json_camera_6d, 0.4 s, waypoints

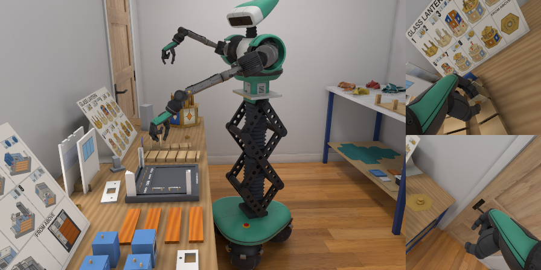R -229 -486 2176, 2 96 29, -99 6 -13, 19, tips 15 24 124, 15 71 125, 6 43 74, -10 40 66, -22 39 59. L -194 15 1505, 3 95 30, 99 -7 10, 17, tips 15 -31 124, 23 -63 126, 7 -63 126, -10 -40 66, -22 -39 60. Base. Camera 513, -2 -96 -30
{"right": {"position": [-0.229, -0.486, 2.176], "rotation": [0.141, 0.285, -0.948, -0.990, 0.057, -0.130], "gripper": 0.019, "thumb": [0.015, 0.024, 0.124], "index": [0.015, 0.071, 0.125], "middle": [0.006, 0.043, 0.074], "ring": [-0.010, 0.040, 0.066], "little": [-0.022, 0.039, 0.059]}, "left": {"position": [-0.194, 0.015, 1.505], "rotation": [-0.115, -0.293, 0.949, 0.993, -0.065, 0.100], "gripper": 0.017, "thumb": [0.015, -0.031, 0.124], "index": [0.023, -0.063, 0.126], "middle": [0.007, -0.063, 0.126], "ring": [-0.010, -0.040, 0.066], "little": [-0.022, -0.039, 0.060]}, "base": [0.000, 0.000, 0.000]}

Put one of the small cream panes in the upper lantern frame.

{"right": {"position": [-0.230, -0.486, 2.177], "rotation": [0.141, 0.285, -0.948, -0.990, 0.057, -0.130], "gripper": 0.019, "thumb": [0.014, 0.023, 0.124], "index": [0.015, 0.071, 0.125], "middle": [0.006, 0.044, 0.074], "ring": [-0.010, 0.040, 0.066], "little": [-0.021, 0.039, 0.059]}, "left": {"position": [-0.195, 0.015, 1.505], "rotation": [-0.115, -0.293, 0.949, 0.993, -0.066, 0.100], "gripper": 0.007, "thumb": [0.015, -0.036, 0.124], "index": [0.023, -0.058, 0.126], "middle": [0.006, -0.057, 0.125], "ring": [-0.010, -0.040, 0.065], "little": [-0.021, -0.039, 0.060]}, "base": [0.000, 0.000, 0.000]}
